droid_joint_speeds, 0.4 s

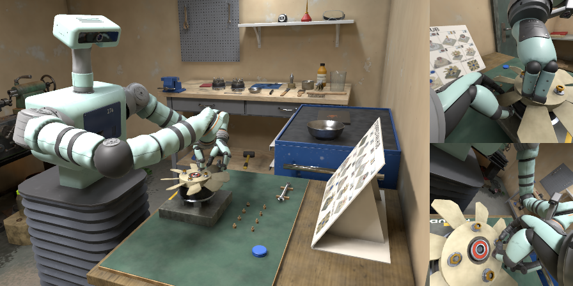R joints 85 32 -64 86 140 -89 -33, 432 38 139, 1 0 -100, -57 82 0, 0, tips 14 30 90, 15 49 92, 5 37 59. L joints 38 42 -23 115 92 -78 63, 463 75 120, -26 -59 -76, -92 40 0, 20, tips 13 -16 105, 12 -62 106, 5 -36 62. Torso joints 245. Base. Camera 885 -912 583, -37 87 -32, 93 37 -4

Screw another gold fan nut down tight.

[0.09, 0.41, -0.27, 0.79, -1.29, 1.08, 1.80, 1.00, 0.002, 0.002, -0.001, 0.000, -0.004, -0.001, 0.000, 0.000, -0.008, 0.00, 0.00, 0.00, 0.00, 0.00, 0.00, 0.00, 0.78, 0.000, 0.000, 0.000, 0.000, 0.000, 0.000, 0.000, 0.000, 0.000, 0.000, 0.000, 0.000, 0.000]
